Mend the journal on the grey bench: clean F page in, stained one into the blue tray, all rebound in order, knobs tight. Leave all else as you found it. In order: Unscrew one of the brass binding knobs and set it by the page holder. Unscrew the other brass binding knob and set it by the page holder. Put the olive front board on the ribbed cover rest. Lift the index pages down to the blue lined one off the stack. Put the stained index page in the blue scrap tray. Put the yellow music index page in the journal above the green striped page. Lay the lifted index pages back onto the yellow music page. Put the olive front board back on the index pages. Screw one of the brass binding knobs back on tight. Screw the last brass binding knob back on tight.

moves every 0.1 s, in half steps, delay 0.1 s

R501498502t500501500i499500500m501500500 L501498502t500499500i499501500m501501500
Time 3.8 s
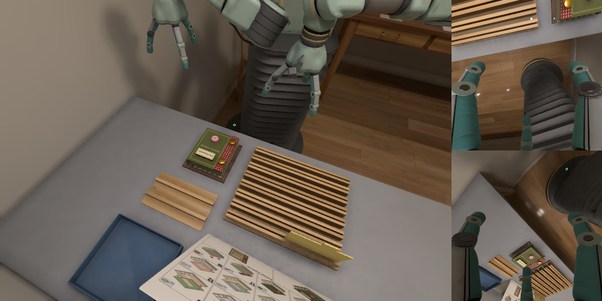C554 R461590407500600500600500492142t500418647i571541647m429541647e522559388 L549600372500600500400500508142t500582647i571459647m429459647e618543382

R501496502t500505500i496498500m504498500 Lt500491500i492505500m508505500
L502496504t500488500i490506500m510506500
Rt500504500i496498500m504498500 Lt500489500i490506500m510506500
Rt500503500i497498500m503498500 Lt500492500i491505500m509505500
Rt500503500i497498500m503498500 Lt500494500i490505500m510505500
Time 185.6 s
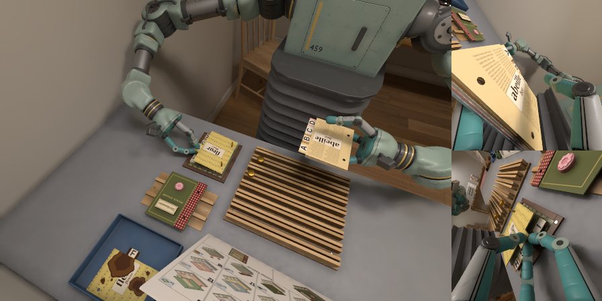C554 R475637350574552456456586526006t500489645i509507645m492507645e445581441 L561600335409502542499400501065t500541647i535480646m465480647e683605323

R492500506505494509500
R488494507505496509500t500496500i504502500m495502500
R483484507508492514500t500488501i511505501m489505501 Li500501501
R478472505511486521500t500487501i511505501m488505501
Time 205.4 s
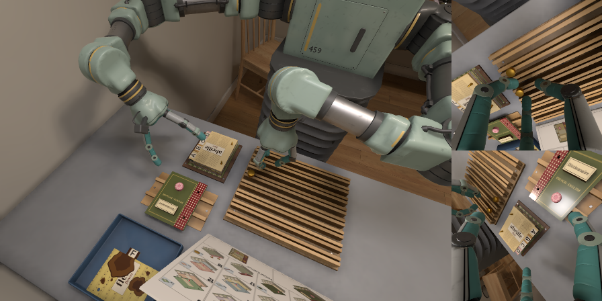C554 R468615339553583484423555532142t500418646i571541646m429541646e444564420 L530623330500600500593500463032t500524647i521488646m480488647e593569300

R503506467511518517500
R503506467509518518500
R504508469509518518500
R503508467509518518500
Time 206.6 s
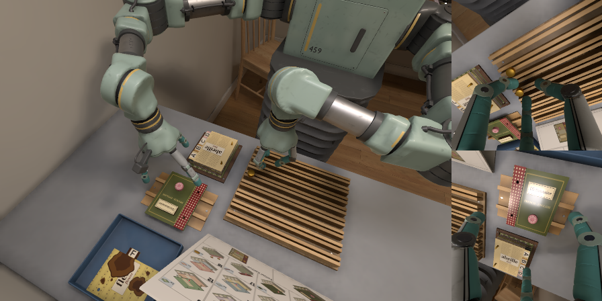C554 R467621321520597490427522565142t500418646i571541646m429541646e450559399 L530623330500600500593500463032t500524647i521488646m480488647e593569300

R504508469511518517500
R503508471509518518500
R505508475509518518500
R503508476508518516500
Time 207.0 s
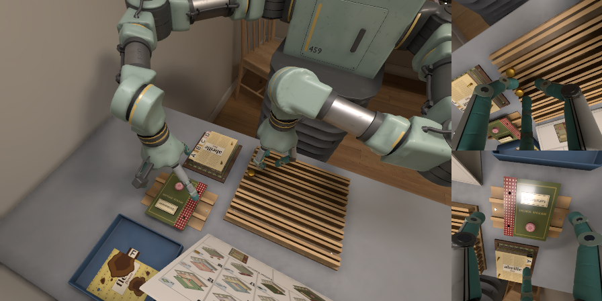C554 R467623316509599495433510574142t500418646i571541646m429541646e454557390 L530623330500600500593500463032t500524647i521488646m480488647e593569300

R503512476508516514500
R502520474508514511500
R504538478
R503552485503504505500
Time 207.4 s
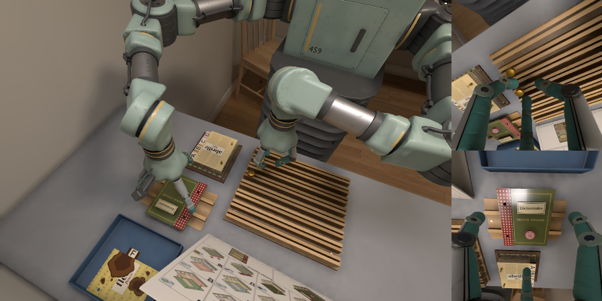C554 R467627311501600500440501580142t500418646i571541646m429541646e459557382 L530623330500600500593500463032t500524647i521488646m480488647e593569300

R502542492
hold
R503502501
hold
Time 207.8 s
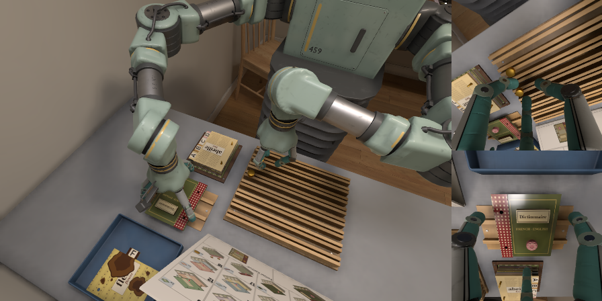C554 R467633309500600501441499581142t500418646i571541646m429541646e461561379 L530623330500600500593500463032t500524647i521488646m480488647e593569300

hold
R503504501
R502514499
R502522499
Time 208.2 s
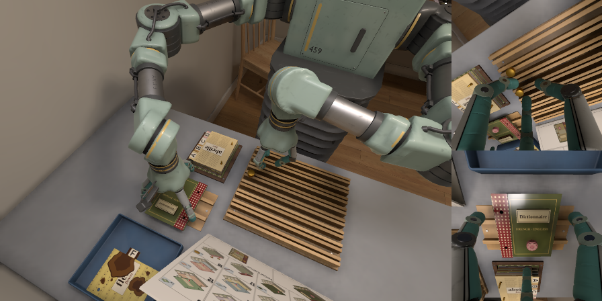C554 R467634310500600500441500581142t500418646i571541646m429541646e461561379 L530623330500600500593500463032t500524647i521488646m480488647e593569300

R504524498
R504522500
R504518500
R504514503
